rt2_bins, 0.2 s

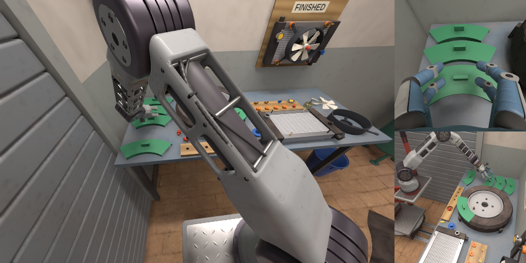R 941 394 77, 76 -1 -65, -2 -100 0, 61, tips 18 -39 147, 18 38 147, -18 38 147, -18 -39 146. Base. Camera 303 181 551, 69 -8 -72, -11 -99 0

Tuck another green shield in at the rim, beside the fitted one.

0 134 127 119 128 128 130 185 128 139 126 128 112 124 128 112 124 128 144 125 128 128 128
